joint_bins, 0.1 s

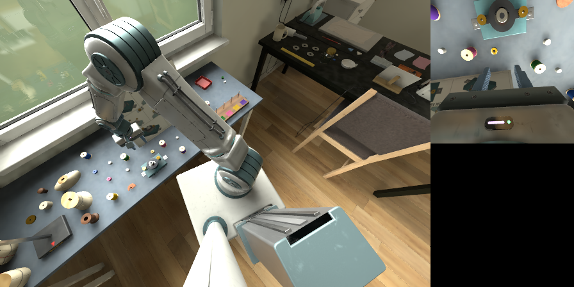R joints -35 40 12 106 -13 35 41, 421 346 102, 0 0 -100, -24 97 0, 52. Torso joints 535. Base. Camera -21 124 764, 39 -18 -91, -42 -91 0

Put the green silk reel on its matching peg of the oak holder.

121 137 128 114 128 134 131 121 128 128 128 128
